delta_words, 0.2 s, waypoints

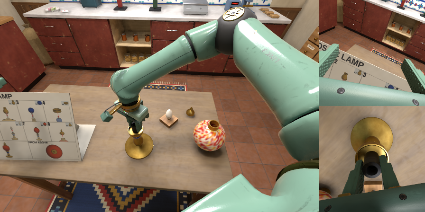R -93 458 316, 0 100 0, -83 0 55, 27. L -524 260 318, -28 25 93, 96 -1 29, 110. Base. Camera 618, 0 73 68, 100 0 0

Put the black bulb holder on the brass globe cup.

R down 2 near 2 tipaway 0 open 14 L right 0 B500500500
